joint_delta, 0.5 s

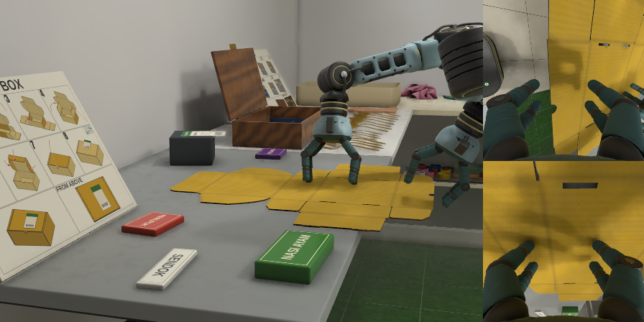R joints 81 8 -96 44 -75 68 32, 597 -24 824, -1 31 -95, -100 -1 1, 83, tips 19 -50 131, 19 50 131, -19 49 131, -19 -50 131. L joints 79 26 -107 127 -140 87 108, 387 38 828, 50 1 -87, 87 0 50, 69, tips 19 43 131, 19 -43 131, -19 -43 131, -19 43 131. Torso joints 659. Base. Camera 372 1392 1139, 28 -94 -19, -96 -29 -1

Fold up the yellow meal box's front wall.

R487484499470497488485501t500499500i500500500m500500500r500499500 L520493532425540459435501t500500500i500500500m500500500r500501500
